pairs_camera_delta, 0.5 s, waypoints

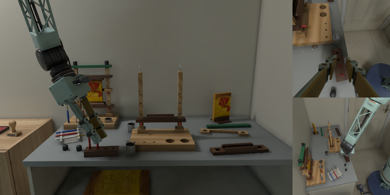R -183 142 811, 50 87 5, -28 22 -93, 32. Base. Camera 402, -2 -97 -23

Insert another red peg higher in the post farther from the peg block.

position x=+1 y=+1 z=+1 rotation rx=+0.2 ry=-0.1 rz=+0.1 grip=-32 | base forward=+0 left=+0 turn_left=+0.0
